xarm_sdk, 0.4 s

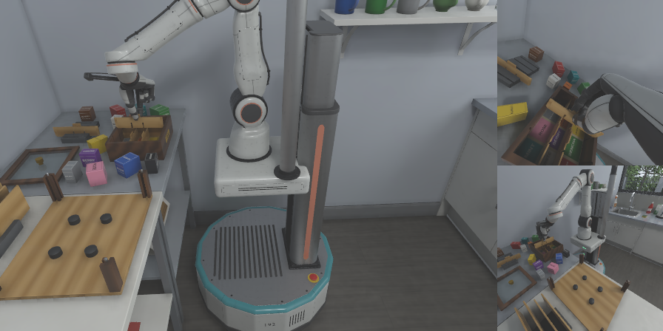R 483 -111 914, 7 -10 -99, 3 -99 10, 0, tips 21 56 176, 34 77 177, 9 75 178, -14 61 79, -31 60 72. Base. Camera 106 1062 1441, -3 -83 -55, -100 5 -1
arm.set_servo_cartesian([482.9, -110.8, 914.5, 174.1, -3.5, 2.1])
arm.set_gripper_position(0)
arm.move_thumb(21.4, 56.3, 175.8)
arm.move_index(34.4, 76.6, 177.5)
arm.move_middle(8.7, 75.0, 178.3)
arm.move_ring(-14.5, 61.2, 79.3)
arm.move_little(-31.3, 59.9, 71.9)
base.move(0.0, 0.0, 0.0)

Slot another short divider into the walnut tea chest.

arm.set_servo_cartesian([482.4, -110.8, 903.7, 174.1, -3.5, 2.0])
arm.move_thumb(22.9, 77.5, 167.8)
arm.move_index(32.0, 67.3, 173.8)
arm.move_middle(7.6, 61.3, 171.3)
arm.move_ring(-14.7, 60.7, 79.0)
arm.move_little(-30.2, 59.2, 72.5)
base.move(-0.1, 0.1, 0.0)
